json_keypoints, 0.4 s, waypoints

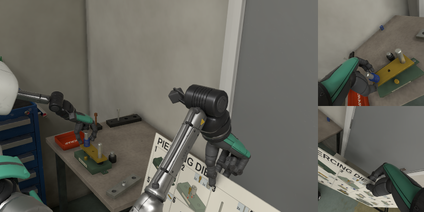R 443 -439 403, -18 -1 -98, 98 2 -18, 0, tips 16 39 124, 25 50 126, 7 51 124, -10 43 56, -22 42 51. L 530 387 83, 4 2 -100, -100 -1 -4, 35, tips 15 -22 124, 24 -72 125, 6 -72 126, -10 -40 62, -21 -39 56. Base. Camera -98 -944 907, 55 73 -42, 81 -58 4
{"right": {"points": [465.3, -437.7, 521.1, 433.5, -439.1, 404.9, 453.2, -438.8, 401.3], "thumb": [16.0, 39.0, 124.0], "index": [24.8, 50.1, 125.6], "middle": [7.3, 51.2, 124.5], "ring": [-10.2, 42.8, 56.1], "little": [-21.9, 41.8, 50.7]}, "left": {"points": [525.5, 385.1, 203.4, 502.4, 387.3, 82.5, 557.3, 387.6, 84.5], "thumb": [15.4, -21.8, 124.3], "index": [24.1, -71.9, 125.2], "middle": [6.4, -71.7, 125.6], "ring": [-9.9, -39.9, 62.2], "little": [-21.4, -38.8, 55.9]}, "base": [0.0, 0.0, 0.000]}

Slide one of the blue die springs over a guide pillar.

{"right": {"points": [464.9, -437.3, 522.7, 433.1, -438.8, 406.6, 452.8, -438.4, 402.9], "thumb": [23.5, 74.9, 104.1], "index": [16.9, 29.1, 114.6], "middle": [4.5, 37.3, 115.8], "ring": [-10.6, 42.3, 55.9], "little": [-21.3, 41.0, 51.4]}, "left": {"points": [524.7, 385.4, 278.0, 501.4, 387.6, 157.1, 556.8, 387.9, 159.1], "thumb": [15.5, -21.2, 124.3], "index": [24.1, -71.7, 125.2], "middle": [6.4, -71.8, 125.6], "ring": [-9.8, -39.9, 66.1], "little": [-21.5, -39.5, 59.5]}, "base": [0.1, 0.2, 0.000]}
